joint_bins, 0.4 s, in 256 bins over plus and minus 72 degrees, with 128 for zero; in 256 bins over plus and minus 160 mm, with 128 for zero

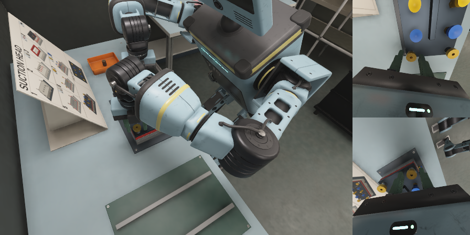R joints 140 31 -90 112 -73 93 8, 441 -96 87, 0 0 -100, -96 28 0, 40. L joints 135 24 -87 90 100 -98 -42, 539 94 88, 0 1 -100, -95 31 0, 40. Torso joints 303. Base. Camera 627 440 589, -34 -50 -79, -86 50 6

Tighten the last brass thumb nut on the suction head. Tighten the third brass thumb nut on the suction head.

130 128 130 126 131 131 127 93 131 128 130 126 130 125 128 93 128 128 128 128
